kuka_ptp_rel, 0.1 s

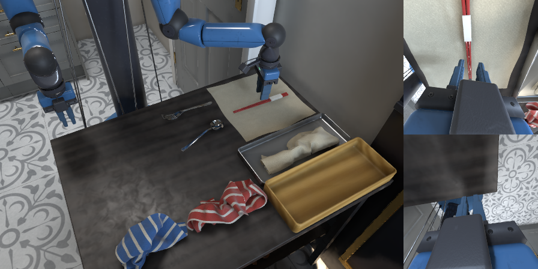R joints -33 0 106 0 -106 2, 376 -26 82, 0 -1 -100, 51 -86 0, 14. L joints 73 7 94 0 -100 31, 194 597 59, 0 0 -100, 97 25 0, 30. Torso joints 704. Base. Camera 1026 428 790, -65 -4 -76, -5 100 -1

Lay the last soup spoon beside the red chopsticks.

L: PTP_REL {A1 -0.89, A2 -0.63, A3 0.95, A4 -0.01, A5 -0.31, A6 -2.82}
